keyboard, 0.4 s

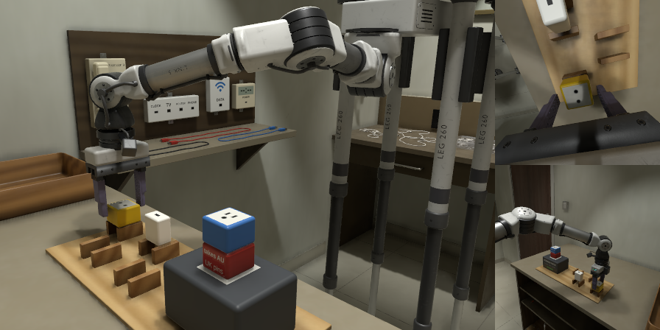R -246 297 774, 1 100 0, -71 1 -70, 70. Camera 368, 0 27 96, 100 -1 0

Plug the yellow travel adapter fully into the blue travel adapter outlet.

> f14 x40
